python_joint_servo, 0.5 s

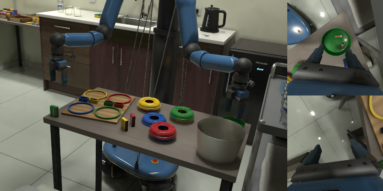R joints 0 17 79 0 -96 0, 539 -214 67, 0 0 -100, 0 100 0, 94. L joints 77 11 88 1 -99 -102, 180 627 72, 1 -1 -100, 43 90 0, 71. Torso joints 729. Base. Camera 1424 1099 653, -72 -58 -38, -65 76 7
right.servo_j([-0.002, 0.291, 1.379, 0.000, -1.670, 0.002])
right.gripper.move(0.094)
left.servo_j([1.337, 0.189, 1.537, 0.009, -1.730, -1.783])
left.gripper.move(0.071)
torso.move(0.729)
base.move(0.000, 0.000, 0.000)

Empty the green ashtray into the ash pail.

right.servo_j([-0.004, 0.291, 1.380, -0.001, -1.671, 0.003])
left.servo_j([1.347, 0.199, 1.496, 0.005, -1.694, -1.794])
